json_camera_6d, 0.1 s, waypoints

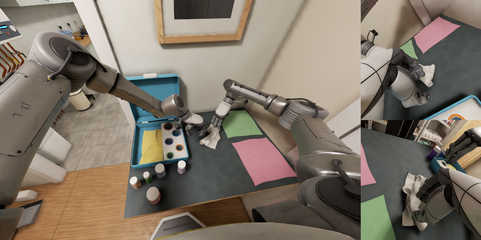R 258 27 791, -1 70 71, -69 51 -51, 32, tips 15 26 135, 25 74 135, 7 74 135, -11 75 131. L 81 77 654, 0 69 72, -99 12 -11, 40, tips 14 -23 134, 25 -78 135, 7 -79 135, -12 -80 131. Base. Head -12 46. Camera 661, 0 -69 -72
{"right": {"position": [0.258, 0.027, 0.791], "rotation": [0.724, 0.494, -0.481, -0.689, 0.511, -0.514], "gripper": 0.032, "thumb": [0.015, 0.026, 0.135], "index": [0.025, 0.074, 0.135], "middle": [0.007, 0.074, 0.135], "ring": [-0.011, 0.075, 0.131]}, "left": {"position": [0.081, 0.077, 0.654], "rotation": [0.166, 0.710, -0.685, -0.986, 0.121, -0.114], "gripper": 0.040, "thumb": [0.014, -0.023, 0.134], "index": [0.025, -0.078, 0.135], "middle": [0.007, -0.079, 0.135], "ring": [-0.012, -0.080, 0.131]}, "base": [0.000, 0.000, 0.000], "head": [-0.202, 0.799]}

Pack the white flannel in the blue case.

{"right": {"position": [0.255, 0.022, 0.793], "rotation": [0.635, 0.554, -0.539, -0.772, 0.446, -0.453], "gripper": 0.031, "thumb": [0.015, 0.026, 0.135], "index": [0.025, 0.074, 0.136], "middle": [0.007, 0.074, 0.135], "ring": [-0.011, 0.075, 0.131]}, "left": {"position": [0.080, 0.077, 0.654], "rotation": [0.170, 0.709, -0.685, -0.985, 0.123, -0.118], "gripper": 0.039, "thumb": [0.014, -0.023, 0.134], "index": [0.025, -0.078, 0.135], "middle": [0.007, -0.079, 0.135], "ring": [-0.011, -0.080, 0.131]}, "base": [0.000, 0.000, 0.000], "head": [-0.206, 0.800]}
